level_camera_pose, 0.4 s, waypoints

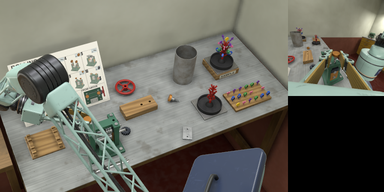R -187 1396 1124, 96 26 -7, -8 0 -100, 32. Base. Camera 1611, 3 74 67, 100 -4 0
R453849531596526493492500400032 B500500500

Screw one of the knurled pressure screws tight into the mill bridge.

R454851531596526493492500400000
